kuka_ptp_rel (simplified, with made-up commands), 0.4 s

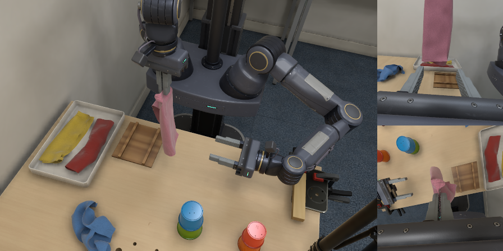R joints -67 42 -65 67 20 93 18, 465 -25 392, 4 5 -100, -14 -99 -6, 3. L joints 70 87 83 97 -17 62 -89, 453 137 193, 0 -100 0, -100 0 -1, 61. Torso joints 446. Base. Camera 1049 193 988, -63 -16 -76, -31 95 6

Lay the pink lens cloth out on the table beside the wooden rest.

R: PTP_REL {A1 1.85, A2 -0.99, A3 3.34, A4 -0.82, A5 -1.47, A6 0.66, A7 -13.80}
R: GRIP(3.5)
L: PTP_REL {A1 -0.41, A2 0.71, A3 -0.61, A4 1.02, A5 -0.35, A6 -1.74, A7 -0.16}
L: GRIP(55.4)
